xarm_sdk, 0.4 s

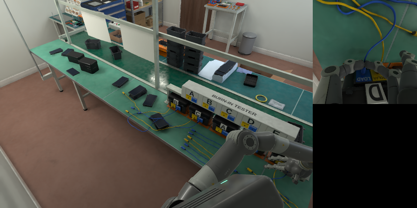R -226 -667 800, 15 -19 -97, 99 6 14, 0, tips 0 -14 159, 30 104 172, 0 8 161, -30 103 172. Base. Camera -42 220 1868, 50 -55 -68, -76 -65 -3
arm.set_servo_cartesian([-226.4, -666.7, 800.5, 171.8, 11.2, 91.7])
arm.set_gripper_position(0)
arm.move_thumb(0.0, -13.7, 158.5)
arm.move_index(30.3, 103.7, 172.1)
arm.move_middle(0.0, 8.0, 160.7)
arm.move_ring(-30.3, 103.4, 171.8)
base.move(0.0, 0.0, 0.0)

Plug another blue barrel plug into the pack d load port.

arm.set_servo_cartesian([-223.4, -681.8, 802.1, 171.8, 11.5, 91.8])
arm.set_gripper_position(3)
arm.move_thumb(0.0, -8.0, 154.8)
arm.move_index(30.3, 105.0, 171.4)
arm.move_middle(0.0, -0.8, 155.8)
arm.move_ring(-30.3, 104.7, 171.6)
